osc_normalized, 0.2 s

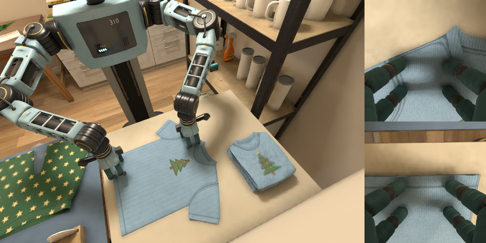R 517 -172 16, 0 0 -100, -100 6 0, 44, tips 19 -29 131, 19 30 131, -19 30 131, -19 -30 131. L 535 136 16, 0 0 -100, 100 -6 0, 43, tips 19 29 131, 19 -30 131, -19 -30 131, -19 30 131. Base. Camera 896 -21 643, -58 22 -78, 43 90 -7

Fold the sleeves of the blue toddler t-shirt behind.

[0.000, 0.001, 0.003, 0.000, 0.000, 0.000, 0.37, 0.000, 0.010, 0.000, 0.000, 0.000, 0.000, 0.000, 0.000, 0.000, 0.000, 0.006, 0.000, 0.000, 0.000, 0.000, 0.000, 0.000, 0.000, 0.36, 0.000, -0.008, 0.000, 0.000, 0.000, 0.000, 0.000, 0.000, 0.000, 0.000, -0.007, 0.000, 0.000, 0.000, 0.000]
